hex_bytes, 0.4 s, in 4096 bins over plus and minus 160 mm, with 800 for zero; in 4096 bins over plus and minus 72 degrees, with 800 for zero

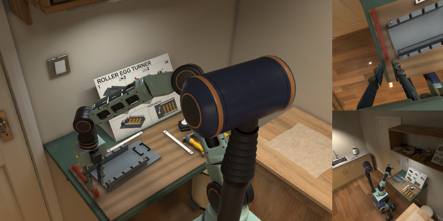R -249 930 839, 0 100 0, 78 0 63, 30. Camera 1030, 0 59 81, 100 -1 0

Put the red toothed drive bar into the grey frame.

8177F68AA7FB7FF7FCC8F
